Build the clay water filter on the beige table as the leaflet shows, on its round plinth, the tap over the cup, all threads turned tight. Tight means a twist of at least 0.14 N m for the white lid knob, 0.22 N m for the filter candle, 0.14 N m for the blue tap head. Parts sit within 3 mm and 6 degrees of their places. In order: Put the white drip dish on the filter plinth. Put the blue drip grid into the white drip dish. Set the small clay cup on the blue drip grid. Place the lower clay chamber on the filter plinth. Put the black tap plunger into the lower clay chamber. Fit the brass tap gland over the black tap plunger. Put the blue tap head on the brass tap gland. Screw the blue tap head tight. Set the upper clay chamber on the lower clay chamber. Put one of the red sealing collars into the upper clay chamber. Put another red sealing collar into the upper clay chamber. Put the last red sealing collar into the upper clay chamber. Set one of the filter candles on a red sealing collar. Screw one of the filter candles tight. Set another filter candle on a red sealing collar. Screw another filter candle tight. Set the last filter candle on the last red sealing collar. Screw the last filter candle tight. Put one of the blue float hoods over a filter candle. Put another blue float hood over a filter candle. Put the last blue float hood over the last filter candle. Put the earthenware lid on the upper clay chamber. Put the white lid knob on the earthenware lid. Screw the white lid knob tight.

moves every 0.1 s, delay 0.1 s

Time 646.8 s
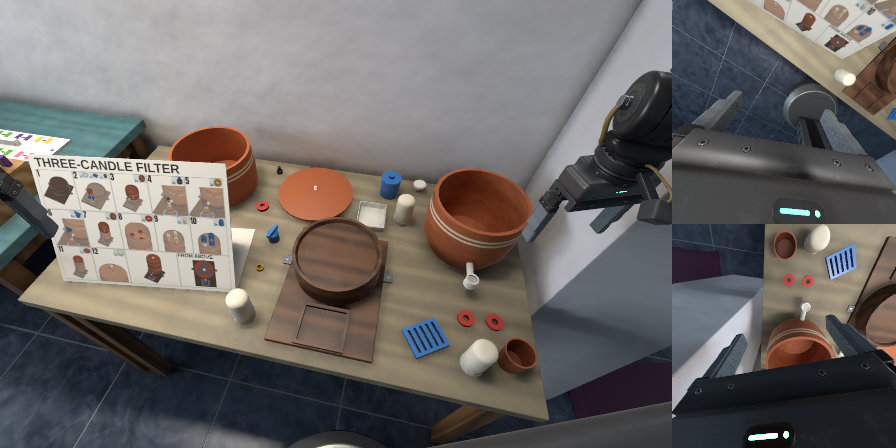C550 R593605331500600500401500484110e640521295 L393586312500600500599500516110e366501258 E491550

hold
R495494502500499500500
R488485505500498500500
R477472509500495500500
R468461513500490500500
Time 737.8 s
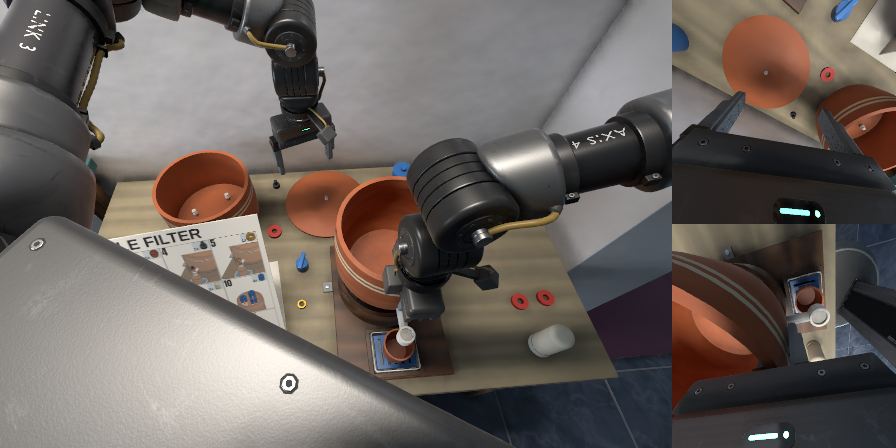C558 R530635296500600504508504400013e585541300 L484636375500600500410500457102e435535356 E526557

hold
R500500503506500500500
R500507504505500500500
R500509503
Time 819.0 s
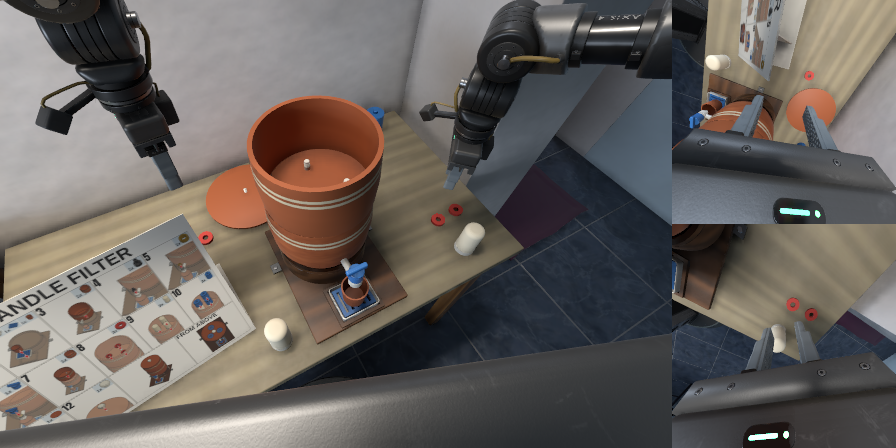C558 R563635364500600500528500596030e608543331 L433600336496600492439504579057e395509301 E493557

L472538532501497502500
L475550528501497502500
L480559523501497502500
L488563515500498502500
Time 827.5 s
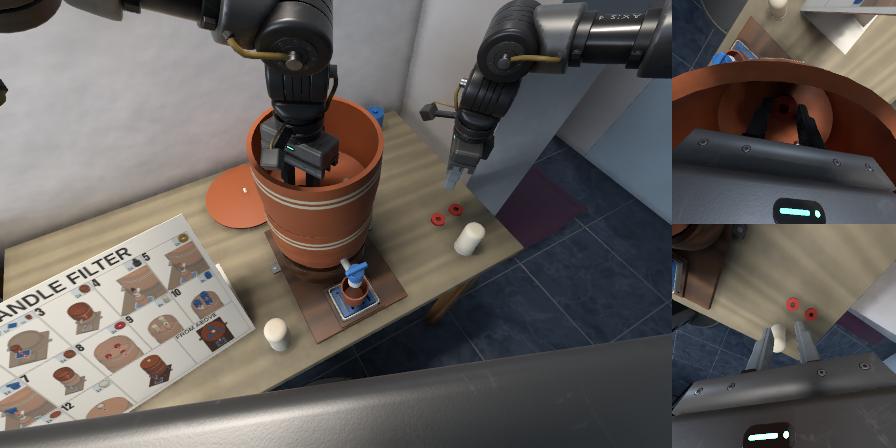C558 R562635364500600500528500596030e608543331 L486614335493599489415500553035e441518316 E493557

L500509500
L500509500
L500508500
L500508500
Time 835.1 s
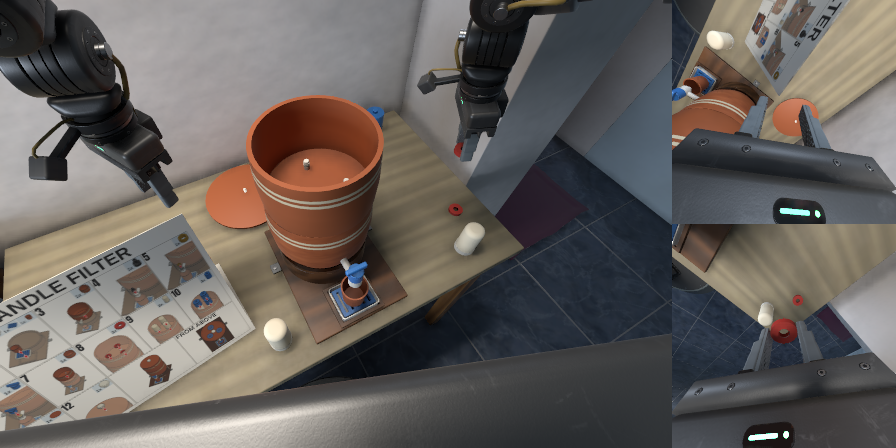C558 R563613365513599500504500600035e598522331 L434600325500600499415500553045e386507294 E493557

R463451488e471457490
R457457486e466462490
R453462484e462466490
R448467483e459472491
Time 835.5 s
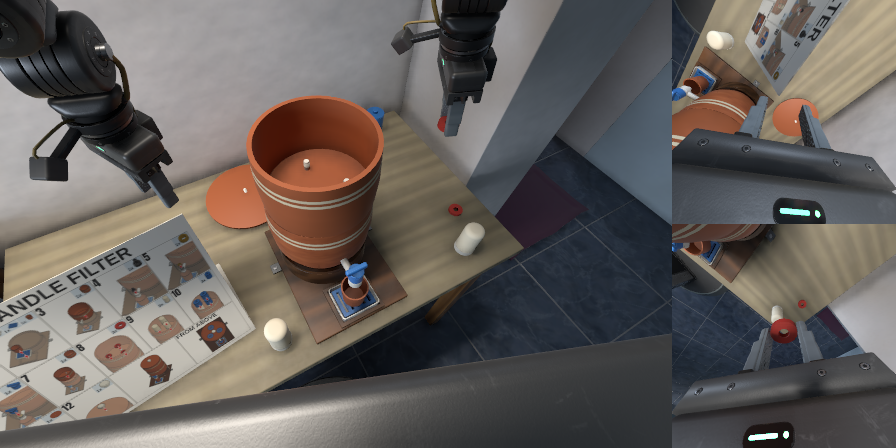C557 R548594360514599500504500600035e587505327 L434600325500600499415500553045e386508295 E493557

R445472482
R443479481
R442487481e452486492
R443503482e451494495
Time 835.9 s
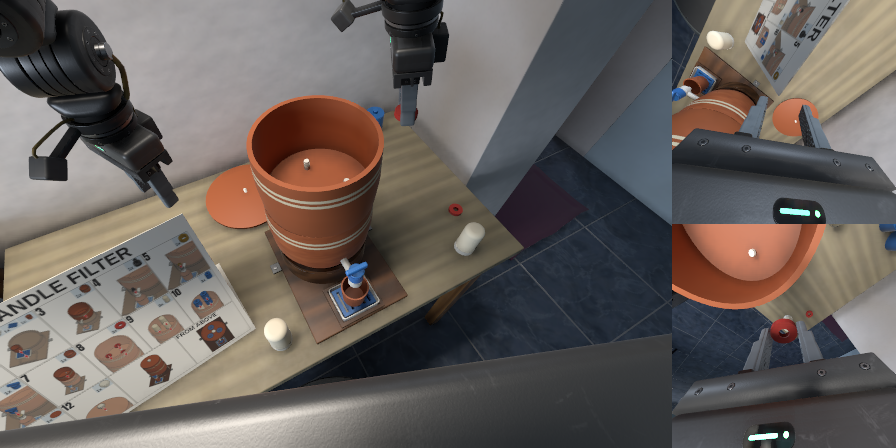C557 R526584353514599499504500600035e571496324 L434600325500600499415500553045e386508294 E493557

R449520483500499500500
R463538488
R477549493
R491545497e491533518
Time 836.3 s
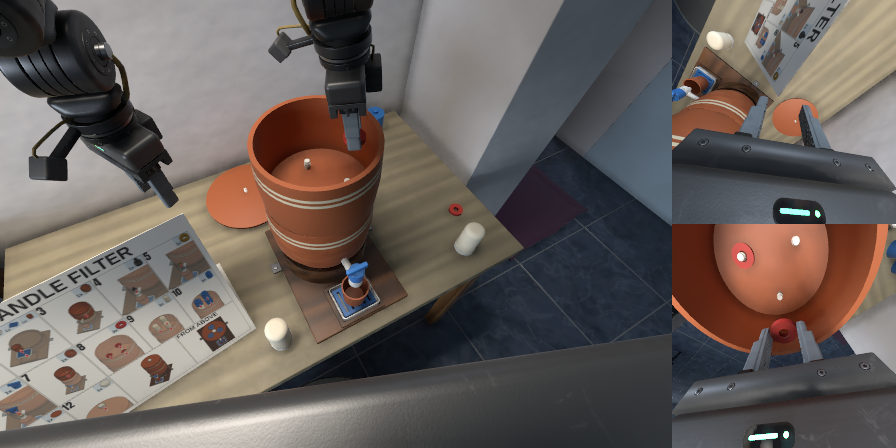C557 R508593347515599499503500600035e553498324 L434600325500600500415500553045e387508295 E493557

R497533499
R500517500
R500506499
hold
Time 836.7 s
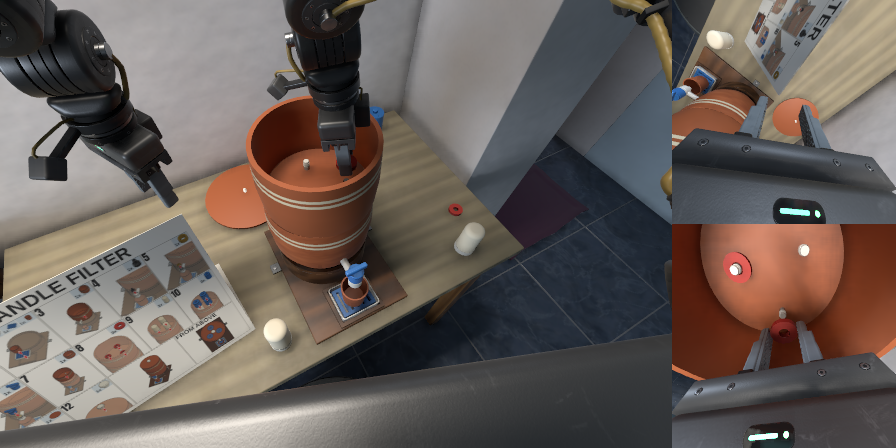C558 R506605346514599499503500600035e550508329 L434600325500600499415500553045e386508294 E493557

hold
hold
hold
hold
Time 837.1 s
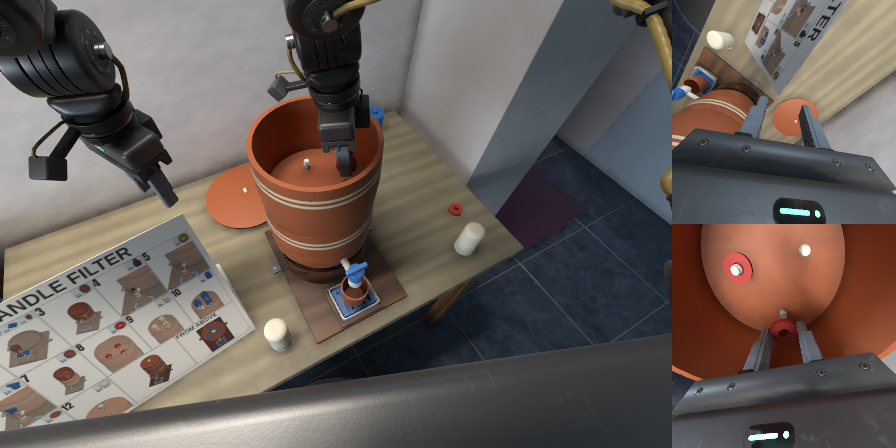C558 R506605346514599499503500600035e550508329 L434600325500600499415500553045e386508294 E493557

hold
R501507500
R501514501
R501519501
R501518501
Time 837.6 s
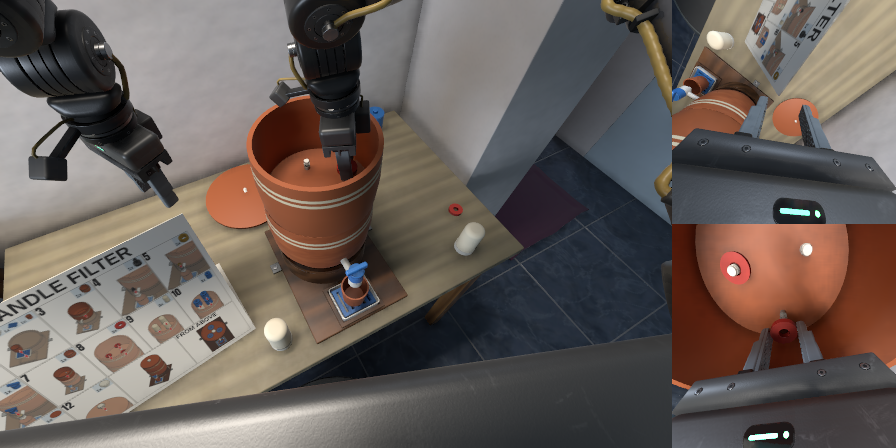C557 R507608346514599499503500600035e550510330 L434600325500600500415500553045e386508294 E493557

R501515500
R501512500
R500510499
R500509499
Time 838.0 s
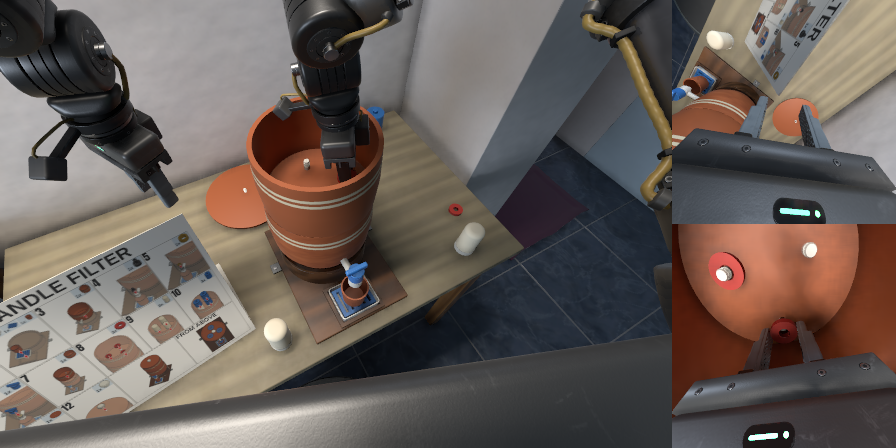C557 R507614346514599499503500600035e550514332 L434600325500600499415500553045e386508294 E493557

R500508500
R500509500
R500509500
R500508500
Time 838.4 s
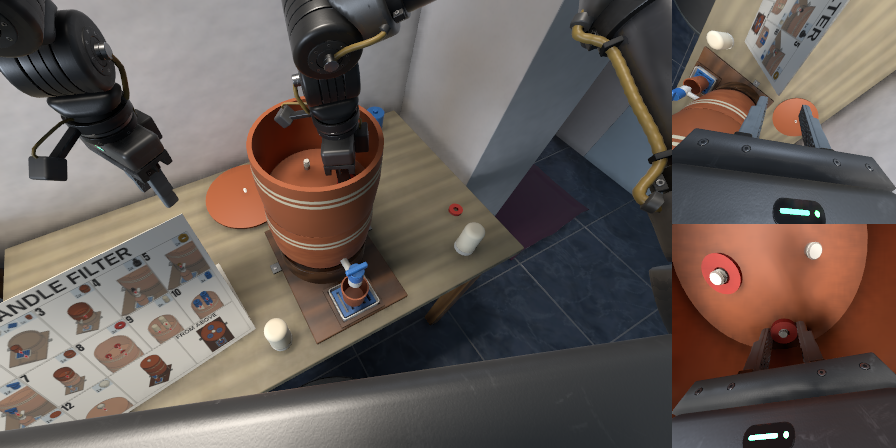C558 R507618346514599499503500600035e549517333 L434600325500600499415500553045e386508294 E493557

hold
R500502500
hold
hold
hold
